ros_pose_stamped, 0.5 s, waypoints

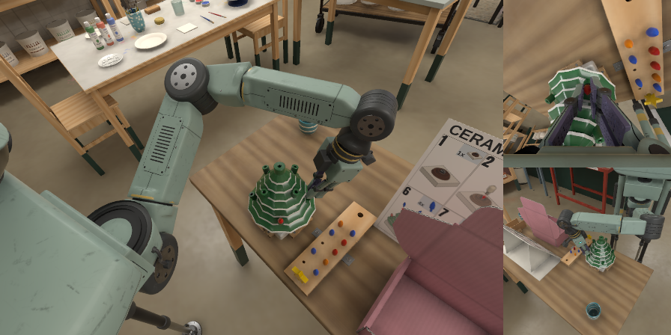R 569 -217 104, -15 30 -94, -75 -66 -9, 11. Base. Camera 217 -320 650, 49 40 -78, 51 -85 -11
pose: {position: {x: 0.5687, y: -0.2173, z: 0.1042}, orientation: {x: -0.900, y: 0.401, z: 0.134, w: 0.109}}
gripper: {position: 0.0105}
base: {forward: 0.0000, left: 0.0000, turn_left: 0.000}

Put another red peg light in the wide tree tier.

pose: {position: {x: 0.5684, y: -0.2173, z: 0.1035}, orientation: {x: -0.900, y: 0.401, z: 0.134, w: 0.108}}
gripper: {position: 0.0157}
base: {forward: 0.0003, left: 0.0002, turn_left: 0.000}
